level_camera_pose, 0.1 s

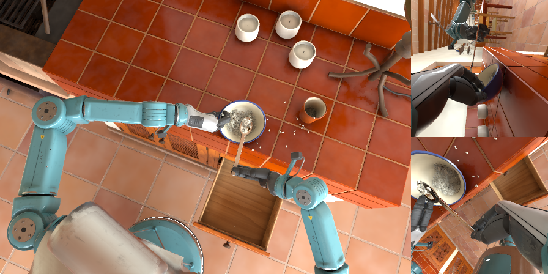R 86 897 140, -97 8 24, 12 98 14, 0, tips 15 36 125, 23 49 125, 5 50 125. L 41 901 313, 54 67 51, -82 26 51, 0, tips 16 -42 124, 23 -55 124, 4 -56 125. Camera 1857, -1 97 26, 100 1 0
R522724285403508524512598514000t500500500i500500500m500500500 L510725328554567551418526551000t500500500i500500500m500500500

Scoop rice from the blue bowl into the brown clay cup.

Rt502525490i496484493m500492496 Lt507473487i497519490m501514492
